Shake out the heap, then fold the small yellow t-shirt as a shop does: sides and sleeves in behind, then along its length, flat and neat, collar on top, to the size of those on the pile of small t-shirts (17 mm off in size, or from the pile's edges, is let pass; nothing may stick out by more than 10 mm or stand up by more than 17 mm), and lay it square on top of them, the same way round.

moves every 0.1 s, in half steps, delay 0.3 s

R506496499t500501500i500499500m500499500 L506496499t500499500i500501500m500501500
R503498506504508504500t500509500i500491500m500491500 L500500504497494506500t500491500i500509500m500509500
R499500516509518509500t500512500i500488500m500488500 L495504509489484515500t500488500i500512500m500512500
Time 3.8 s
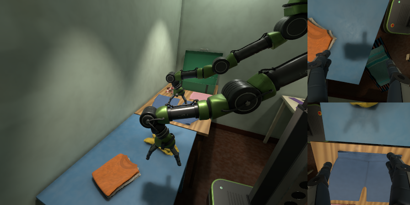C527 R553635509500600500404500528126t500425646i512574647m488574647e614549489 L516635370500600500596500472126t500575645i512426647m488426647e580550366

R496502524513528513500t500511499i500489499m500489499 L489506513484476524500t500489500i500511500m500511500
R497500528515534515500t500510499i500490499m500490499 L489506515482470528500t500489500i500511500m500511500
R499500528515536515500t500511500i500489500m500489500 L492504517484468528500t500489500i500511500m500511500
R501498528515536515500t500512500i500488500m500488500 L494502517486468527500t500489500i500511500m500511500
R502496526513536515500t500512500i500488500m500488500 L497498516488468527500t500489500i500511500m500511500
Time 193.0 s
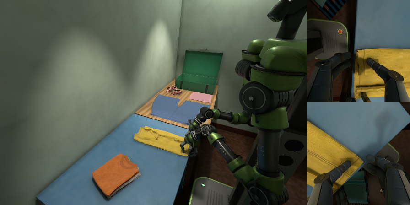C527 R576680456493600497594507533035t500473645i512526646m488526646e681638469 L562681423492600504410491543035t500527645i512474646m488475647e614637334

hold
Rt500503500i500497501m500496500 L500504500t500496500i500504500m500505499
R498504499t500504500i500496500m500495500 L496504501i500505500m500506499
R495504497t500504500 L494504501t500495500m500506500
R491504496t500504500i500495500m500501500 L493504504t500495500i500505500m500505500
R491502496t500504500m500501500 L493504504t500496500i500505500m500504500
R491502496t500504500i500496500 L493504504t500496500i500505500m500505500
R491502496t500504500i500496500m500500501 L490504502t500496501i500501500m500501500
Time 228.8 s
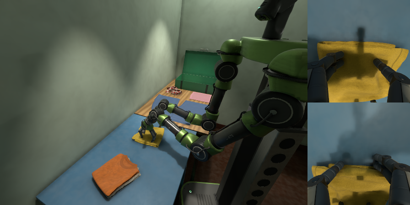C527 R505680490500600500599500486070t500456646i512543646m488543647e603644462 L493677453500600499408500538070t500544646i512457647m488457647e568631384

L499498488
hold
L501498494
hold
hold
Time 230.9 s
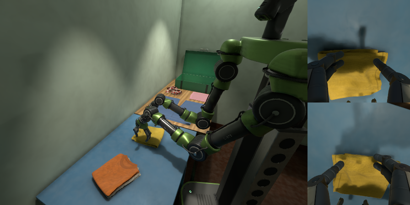C527 R497669488500600500599500488070t500456646i512543646m488543647e594642464 L483671448500600500411500546070t500544646i512457647m488457647e563629383

R500524498 L502520498
R500526498 L502520498
R502526498 L502520498
R502520498 L502514498
L500506498
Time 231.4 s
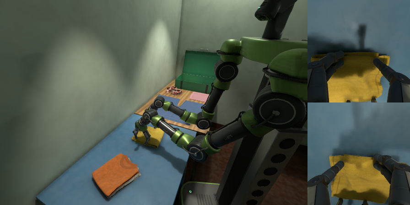C527 R497674488500600500599500488070t500456646i512543646m488543647e594643464 L483675448500600501411499546070t500544646i512457647m488457647e563629383

hold
hold
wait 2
R502500498m500501500 L502500498
R502502498 L502504498
R502504498 L502508498
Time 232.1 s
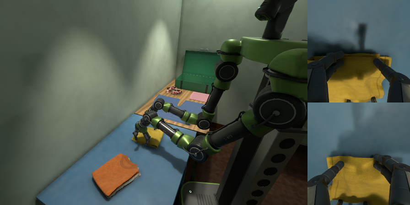C527 R497678488500600500599500488070t500456646i512543646m488543647e595643463 L483678448500600501411499546070t500544646i512457647m488457647e563630382

R502506498 L502510498
R502506498 L502510498
R502506498t500500499 L502508498
R500504498
R500504498 L502506498500500500500
R500504498
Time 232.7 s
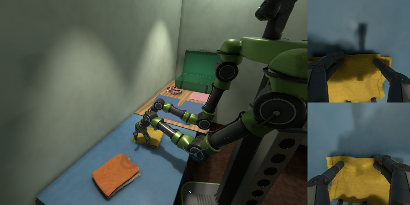C527 R497679488500600500599500488070t500456646i512543646m488543647e595643463 L483679448500600501411500546070t500544646i512457647m488457646e563629382

Rm500501500
L502506498
Rt500499501
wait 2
Rm500501501 Lt500501499
R502498498 L502502498
R502486498502500500500 L502490498m500500501
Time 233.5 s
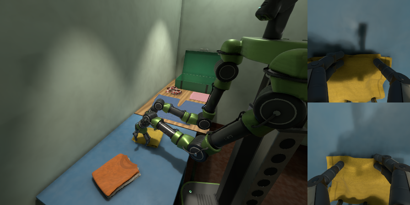C527 R497679487500600500599500488070t500456646i512543646m488543646e595643463 L483679448500600500411500546070t500544646i512457647m488457646e563629383

R504474500502498500500 L502478498500498502500
R504464500 L504468498500496502500
R512458497 L513464494
R529456493 L530462486500496500500t500499501
R546466489m500499500 L545472479500498500500
R552488486 L553492478
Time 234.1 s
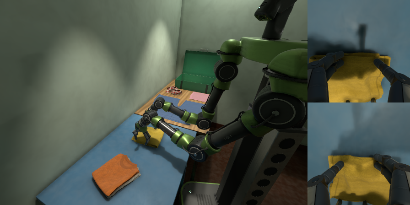C527 R497675488500600500599500489071t500455646i512543646m488544647e595643463 L483676448500600500411500545071t500545645i512457647m488457647e563629383

R548512486 L547512482
R531530492 L530528488
R515538496 L513534494
R504540498 L504534497
R500534498 L502530498
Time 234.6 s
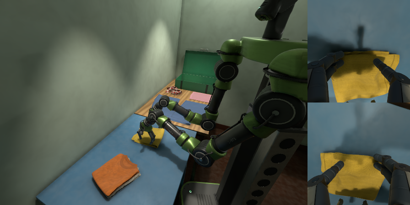C527 R506672486500600500599500489071t500455646i512543646m488543647e602643462 L492673444500600500410500544070t500544646i512457647m488457647e570634379

R502524498 L502522498
R502514498 L502512498m500500499
R502510498 L502512498
Rt500501500
Rm500501500
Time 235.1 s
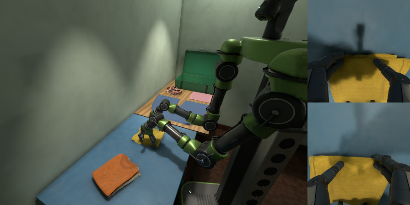C527 R507679485500600500599500489070t500456646i512543646m488543647e605644461 L493679444500600500410500544070t500544646i512457647m488457647e571635377

hold
Lm500501501
Lt500501500
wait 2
R504490498t500507500i500493500m500493500 L504494498t500493500i500507500m500508501
R504474498500498498500t500512500i500488500m500488500 L504478497498500500500t500488500i500512500m500513501
R504462497t500512500i500488500m500488500 L506466497t500488500i500512500
R505458495500498500500i500493500m500493500 L508460497t500489500i500510500m500511500
R511458491500496504500t500511498i500491499m500491499 L514460498502498502500t500489498i500509499m500508499
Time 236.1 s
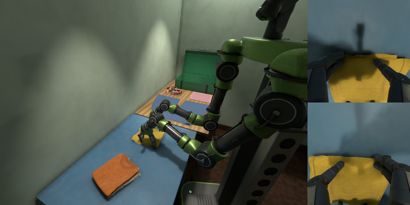C527 R507679485500600500599500489068t500457645i512542646m488542647e605644461 L493679444500600500410500544068t500543645i512458647m488457646e571635377

R518462488501494508500t500522493i500483496m500483496 L520462498503494506500t500478494i500517496m500517496
R524466483501492510500t500529489i500477493m500477493 L531466498503492508500t500473489i500522493m500522493
R529470477503494510500t500495502i500503501m500502501 L536470498503492510500t500506502i500497501m500498501
R522480483 L531480498
R513490490502498504500 L516490498502498504500i500487504
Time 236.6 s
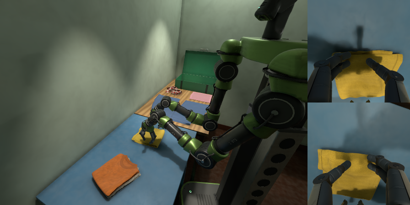C527 R508671484498600500600502491031t500477643i512525645m488525645e606644461 L495672443499600500410499543029t500522643i512476645m488475646e572635377

hold
R500500498
R502498498
R515498490500500502500 L518498498502498502500m500499500
R533498480499498506500 L540496499503496506500
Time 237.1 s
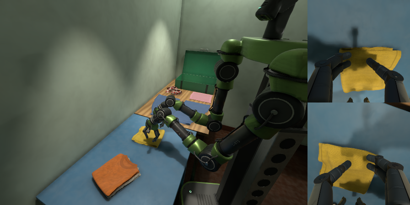C527 R512667481493600501600507495036t500473645i512527646m488526646e611644459 L499668443494600502408493540036t500527645i512474647m488474647e576637375

R546498471499496508500 L554496501503494508500
R550498472499496510500 L556496501505492509500
R545498475499496510500 L550498500505492509500
R539500479499496510500 L544500499505492509500
R532506482499496508500 L536506498503492508500
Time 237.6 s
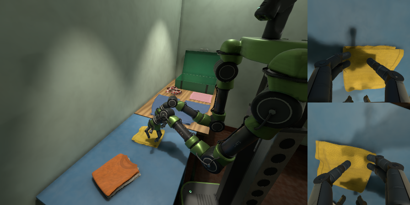C527 R516667479490600501599510496037t500472645i512527646m488527646e617643458 L504667443491600503408490538038t500528645i512473647m488473647e580639373

R530514486501496506500 L532512498503494506500
R526524489501496506500 L527522495502496504500
R521530491 L521528496502498504500
R515532494500498504500 L514530498502498504500
R508530497 L508528499
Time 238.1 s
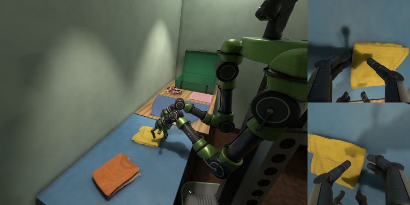C527 R524668474484599500599516498037t500472645i512527646m488527646e631641454 L513668443484599505407483532038t500528645i512473647m488473647e587641368

R502526498 L504524498
R502522498 L502522498
R502520498 L500520498
R502518498 L500518498
R502512500 L502514498
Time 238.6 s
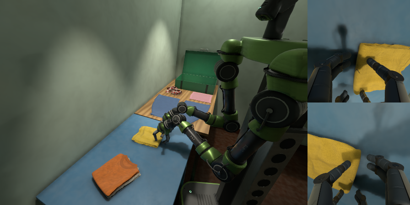C527 R527674473481598500598519500037t500472645i512527646m488527646e637639453 L516674443482598506407481530038t500528645i512473647m488473647e590642365

R500506500
hold
hold
hold
hold
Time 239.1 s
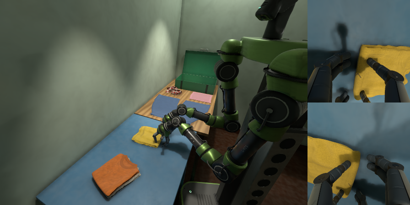C527 R527678473481598500598519500038t500472645i512527646m488527646e637639453 L516678443482598506407481530038t500528645i512473647m488473647e591642364

R502500498 L500500500
R502502498 L500502500
R502506498 L500504500
R500506498 L500506498
R500506498 L500506498
Rt500499500
R500502500 L500502500
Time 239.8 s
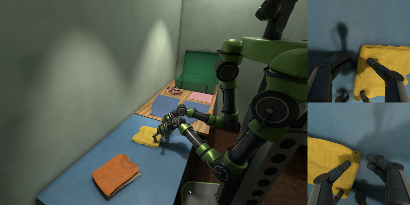C527 R527679473481598500598519500038t500472645i512527646m488527646e637639453 L516679443482598506407481530038t500528645i512473647m488473647e591642364

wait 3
Rt500500501 Lt500501500
Ri500500501
Li500499500
hold
Rt500504500i500497500m500497500 Lt500497500i500503500m500503500
Rt500506499i500495500m500496500 Lt500495500i500505500m500505500
R496502500t500506500i500495500m500496501 L498502500
R494502499t500506500i500495500m500496500 L496502502t500495500i500505500m500505500
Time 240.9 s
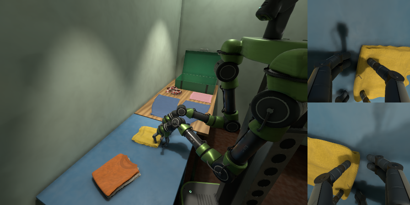C527 R526679473481598500598519500038t500472646i512527647m488527646e637639453 L516680443482598506407481530038t500528645i512473647m488473647e591642364

R494502499t500505500i500495500m500495500 L494502501t500495500i500505500m500505500
R496502498t500506500i500495500m500495500 Lt500495500i500505500m500505500
R496502498t500506500i500495500m500495500 L496500500t500495500i500505500m500505500
R496502500t500506500i500495500m500495500 L496500500t500495500i500505500m500505500
R494504499t500507500i500495500m500495500 L494502501t500495500i500505500m500505500
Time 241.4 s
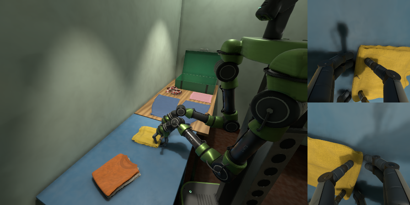C527 R525680473481598500598519500025t500479646i512520647m488521647e636639453 L515680444482598506407481530025t500522645i512480646m488480646e590642365

R494504499t500507499i500494500m500495500 L494502501t500495500i500505500m500505500
Rt500501499i500494500m500495500 L496502502t500495500i500505500m500505500
R496504500i500493499m500494499 L496504502t500495500i500505500m500505500
R496504500i500493499m500494499 L496504502t500494500i500506500m500505500
Ri500493499m500494500 L496504500t500499500i500506500m500506500
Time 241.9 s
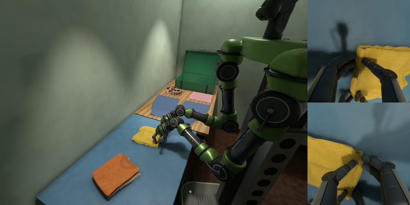C527 R524680473481598500598519500011t500486646i512514647m488514647e635640453 L513680444481598506407480530012t500515646i512487647m488487647e589642366

Ri500493499m500495500 Lt500500499i500507499m500507499
Ri500493499m500494499 Li500508499m500507499
R498504498i500493499m500493499 Li500509498m500508499
Ri500493499m500493499 Lm500507499
Rt500501500m500494499 Lt500494498i500506497m500505497
